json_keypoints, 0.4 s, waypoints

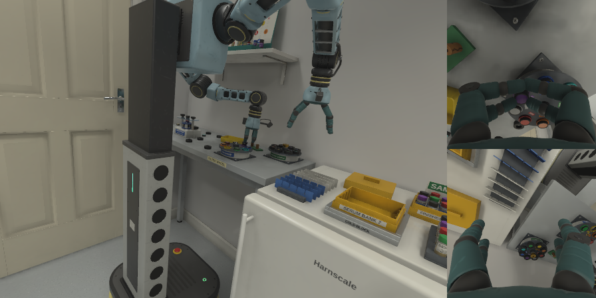R 276 -416 1051, 14 9 -99, -51 86 1, 112, tips 19 -66 131, 19 66 131, -19 66 131, -19 -66 131. L 350 -102 900, -4 6 -100, -77 -64 -1, 0, tips 19 8 105, 19 -3 101, -19 -14 110, -19 15 110. Base. Camera -471 -755 1130, 69 68 -25, 72 -68 11
{"right": {"points": [258.4, -426.8, 1169.0, 309.0, -472.4, 1050.3, 242.4, -358.9, 1051.3], "thumb": [18.6, -65.9, 131.1], "index": [18.6, 65.7, 131.2], "middle": [-18.6, 65.7, 131.2], "ring": [-18.6, -65.7, 131.2]}, "left": {"points": [355.4, -108.6, 1019.6, 342.8, -108.2, 899.8, 358.1, -95.4, 899.9], "thumb": [18.6, 7.9, 104.6], "index": [18.6, -2.5, 101.0], "middle": [-18.6, -14.5, 109.7], "ring": [-18.6, 14.8, 110.0]}, "base": [0.0, 0.0, 0.000]}

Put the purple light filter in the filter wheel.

{"right": {"points": [257.5, -427.4, 1169.0, 308.8, -472.0, 1050.2, 242.1, -358.4, 1051.8], "thumb": [18.6, -65.8, 131.2]}, "left": {"points": [355.4, -108.6, 1019.3, 338.9, -111.5, 899.5, 362.1, -92.0, 899.7], "thumb": [18.6, 14.1, 107.3], "index": [18.6, -11.3, 105.9], "middle": [-18.6, -7.5, 105.8], "ring": [-18.6, 7.9, 105.0]}, "base": [0.5, -0.2, 0.000]}
